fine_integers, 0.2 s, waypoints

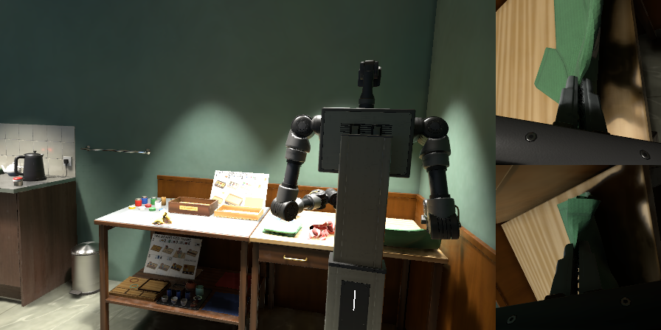R 376 -362 928, 67 -15 -73, -73 5 -68, 4. L 360 3 940, 48 -58 -66, -70 20 -69, 4. Base. Camera -1499 56 1423, 95 28 -12, 29 -96 3
37622,-36169,92762,-17265,19199,-8367,374,36021,348,94029,-14556,23422,-12386,392,0,0,0

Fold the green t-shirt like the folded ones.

38163,-36118,92571,-17364,19280,-8273,98,36623,287,93902,-14509,23403,-12409,61,8323,12,49
